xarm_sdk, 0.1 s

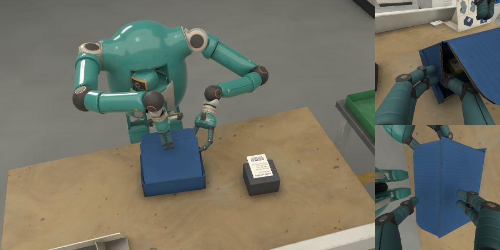R 485 0 1053, -20 14 -97, 98 -3 -20, 75, tips 0 -47 145, 12 45 147, -12 45 147. L 495 122 962, 69 -46 -56, -55 -83 0, 0, tips 0 9 146, 12 -10 147, -12 -5 146. Base. Camera 1603 -124 2180, -71 13 -69, 23 97 -5
right.set_servo_cartesian([485.0, 0.2, 1053.0, -168.1, -7.6, 86.4])
right.set_gripper_position(505)
right.move_thumb(0.0, -46.7, 145.4)
right.move_index(11.5, 45.3, 146.6)
right.move_middle(-11.5, 45.3, 146.6)
left.set_servo_cartesian([495.2, 122.0, 961.5, 179.6, -55.8, -33.4])
left.set_gripper_position(0)
left.move_thumb(0.0, 9.0, 145.7)
left.move_index(11.5, -10.5, 146.6)
left.move_middle(-11.5, -4.6, 145.6)
base.move(0.0, 0.0, 0.0)

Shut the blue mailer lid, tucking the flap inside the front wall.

right.set_servo_cartesian([486.6, 2.4, 1047.1, -167.9, -7.6, 86.2])
right.set_gripper_position(510)
right.move_thumb(0.0, -47.4, 144.9)
right.move_index(11.5, 45.4, 146.5)
right.move_middle(-11.5, 45.6, 146.6)
left.set_servo_cartesian([496.5, 123.0, 957.0, 179.8, -55.0, -33.9])
left.move_thumb(0.0, -13.9, 132.4)
left.move_index(11.5, 13.5, 134.9)
left.move_middle(-11.5, 3.4, 142.5)
base.move(0.0, -0.1, 0.0)
